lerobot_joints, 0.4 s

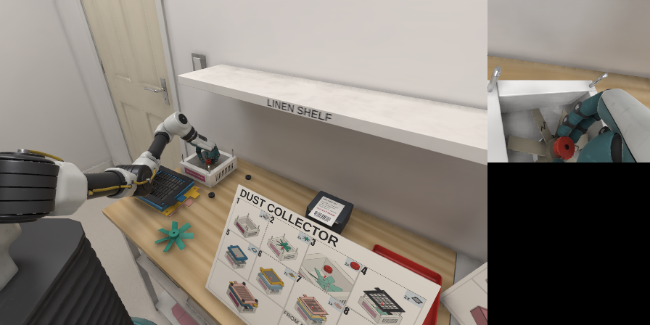R joints 54 4 50 -32 -88 73, 637 -372 61, 1 1 -100, 22 -98 0, 25, tips 15 26 124, 24 66 126, 6 67 126, -10 40 66, -22 39 59. Torso joints 291. Base. Camera -264 -561 647, 83 3 -55, 3 -100 -1
{"j1.pos": 53.8, "j2.pos": 4.3, "j3.pos": 49.6, "j4.pos": -32.5, "j5.pos": -87.8, "j6.pos": 72.8, "grip.pos": 26, "thumb_x.pos": 15.4, "thumb_y.pos": 26.4, "thumb_z.pos": 124.0, "index_x.pos": 23.6, "index_y.pos": 65.7, "index_z.pos": 125.6, "middle_x.pos": 6.1, "middle_y.pos": 66.5, "middle_z.pos": 125.6, "ring_x.pos": -9.8, "ring_y.pos": 40.4, "ring_z.pos": 66.1, "little_x.pos": -21.6, "little_y.pos": 39.4, "little_z.pos": 59.4, "t1.pos": 290.7, "forward.pos": 0.0, "left.pos": 0.0, "turn_left.pos": 0.0}

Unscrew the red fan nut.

{"j1.pos": 55.1, "j2.pos": 3.9, "j3.pos": 47.1, "j4.pos": -33.7, "j5.pos": -88.8, "j6.pos": 75.2, "grip.pos": 20, "thumb_x.pos": 15.4, "thumb_y.pos": 30.5, "thumb_z.pos": 124.6, "index_x.pos": 23.4, "index_y.pos": 62.5, "index_z.pos": 125.3, "middle_x.pos": 6.5, "middle_y.pos": 65.2, "middle_z.pos": 124.9, "ring_x.pos": -9.9, "ring_y.pos": 40.6, "ring_z.pos": 66.4, "little_x.pos": -21.5, "little_y.pos": 39.4, "little_z.pos": 59.4, "t1.pos": 290.6, "forward.pos": 0.0, "left.pos": 0.0, "turn_left.pos": 0.0}
